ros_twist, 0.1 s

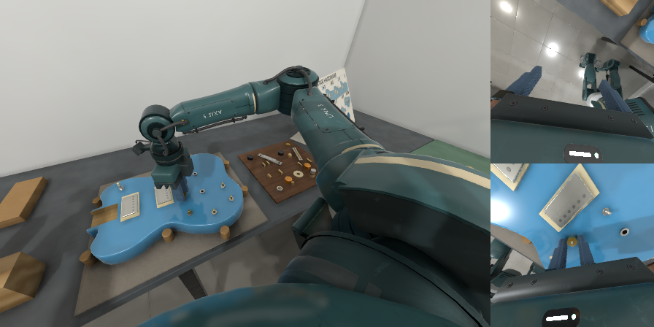R 440 -145 61, 0 0 -100, 70 -72 0, 22. L 279 369 339, 0 0 -100, 0 -100 0, 110. Base. Head -43 39. Camera 91 -59 419, 56 -53 -63, -69 -73 0

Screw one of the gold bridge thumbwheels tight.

right_twist: {linear: {x: 0.000, y: 0.000, z: 0.000}, angular: {x: 0.00, y: 0.00, z: 0.00}}
right_gripper: {position: 0.000}
left_twist: {linear: {x: 0.000, y: 0.000, z: 0.000}, angular: {x: 0.00, y: 0.00, z: 0.00}}
left_gripper: {position: 0.110}
cmd_vel: {linear: {x: 0.000, y: 0.000}, angular: {z: 0.00}}
head: {pan: 0.00, tilt: 0.00}
